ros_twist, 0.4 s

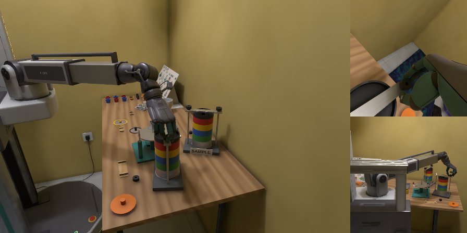R 481 -664 1017, 1 2 -100, 5 -100 -2, 29, tips 15 26 122, 24 69 123, 7 70 122, -9 32 78, -18 32 70. Base. Camera 204 -1240 1376, 43 80 -40, 88 -47 0

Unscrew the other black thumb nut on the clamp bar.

twist: {linear: {x: 0.004, y: 0.001, z: 0.001}, angular: {x: -0.02, y: 0.00, z: -0.88}}
gripper: {position: 0.020}
thumb: {thumb_x: 0.000, thumb_y: 0.006, thumb_z: 0.000}
index: {index_x: 0.000, index_y: 0.004, index_z: 0.000}
middle: {middle_x: 0.000, middle_y: -0.008, middle_z: 0.000}
ring: {ring_x: 0.000, ring_y: 0.000, ring_z: 0.000}
little: {little_x: 0.000, little_y: 0.000, little_z: 0.000}
cmd_vel: {linear: {x: 0.000, y: 0.000}, angular: {z: 0.000}}
